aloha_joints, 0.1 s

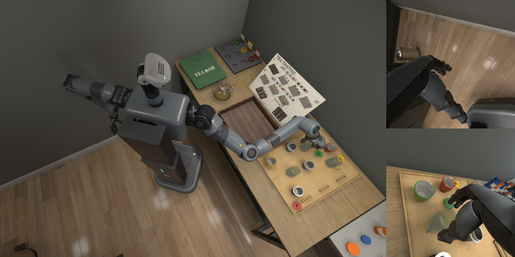R joints -24 56 41 74 27 -72 56, 194 -860 938, -1 1 -100, -9 -100 -1, 69, tips 17 4 124, 27 89 125, 6 90 124, -13 40 67. L joints 16 95 -94 94 -94 34 -64, 97 473 683, -15 -50 -85, 44 -80 40, 96, tips 17 13 122, 29 -106 123, 6 -107 125, -18 -107 121. Torso joints 691. Base. Camera -336 -305 2000, 39 14 -91, 26 -97 -4
[0.276, 1.650, -1.642, 1.647, -1.645, 0.598, -1.120, 1.00, 0.017, 0.013, 0.122, 0.029, -0.106, 0.123, 0.006, -0.107, 0.125, -0.018, -0.107, 0.121, -0.425, 0.970, 0.713, 1.290, 0.475, -1.264, 0.982, 0.72, 0.017, 0.004, 0.124, 0.027, 0.089, 0.125, 0.006, 0.090, 0.124, -0.013, 0.040, 0.067, 0.691, 0.000, 0.000, 0.000]

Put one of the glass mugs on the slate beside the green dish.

[0.276, 1.650, -1.642, 1.646, -1.644, 0.598, -1.121, 1.00, 0.017, 0.013, 0.122, 0.029, -0.106, 0.123, 0.006, -0.107, 0.125, -0.018, -0.107, 0.121, -0.417, 0.957, 0.696, 1.275, 0.463, -1.239, 0.987, 0.73, 0.017, 0.003, 0.124, 0.027, 0.090, 0.125, 0.006, 0.090, 0.124, -0.013, 0.040, 0.067, 0.691, 0.000, 0.000, 0.000]
